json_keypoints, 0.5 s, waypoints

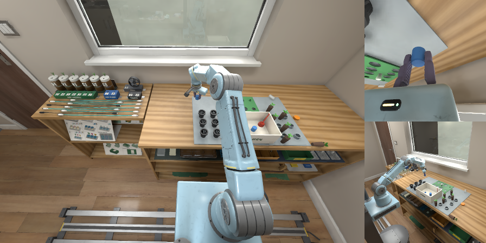R 743 111 96, 12 -6 -99, 51 86 1, 26. Base. Camera 16 187 698, 63 2 -78, 3 -100 0
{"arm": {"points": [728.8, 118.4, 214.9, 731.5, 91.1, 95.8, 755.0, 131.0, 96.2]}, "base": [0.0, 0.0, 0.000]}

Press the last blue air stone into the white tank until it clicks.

{"arm": {"points": [619.1, -33.0, 254.0, 608.9, -55.0, 135.0, 642.1, -39.2, 135.0]}, "base": [0.0, -0.1, 0.000]}
